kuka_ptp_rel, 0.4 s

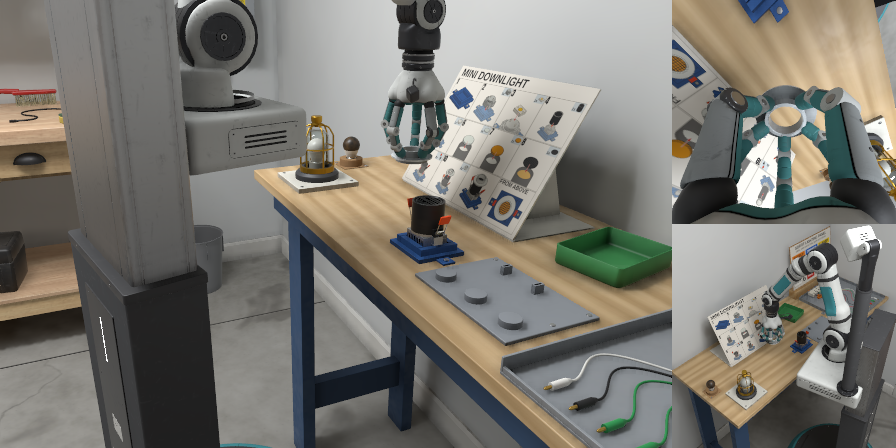R joints 9 13 131 1 36 -87, 446 -59 139, 0 1 -100, 21 98 1, 43, tips 0 -32 146, 33 -11 146, 18 24 146, -15 21 146, -25 -8 146. Torso joints 769. Base. Camera -349 -864 405, 56 75 -36, 80 -60 0

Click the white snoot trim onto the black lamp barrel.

PTP_REL {A1 16.37, A2 -4.01, A3 5.41, A4 -0.02, A5 -1.45, A6 -16.36}
GRIP(28.1)
SET_ring({ring_x 0.0, ring_y 0.0, ring_z 1.0})
SET_little({little_x 0.8, little_y -1.2, little_z 0.4})
